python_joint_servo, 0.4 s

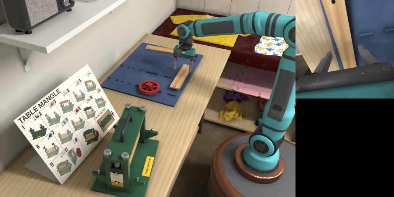R joints 21 -3 115 4 70 70, 565 -179 74, 0 7 -100, 100 -4 0, 76. Base. Camera 299 1205 934, 25 -75 -61, -94 -33 1
arm.servo_j([0.369, -0.060, 2.003, 0.070, 1.217, 1.214])
arm.gripper.move(0.076)
base.move(0.000, 0.000, 0.000)

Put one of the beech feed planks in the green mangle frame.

arm.servo_j([0.367, -0.037, 2.051, 0.068, 1.153, 1.213])
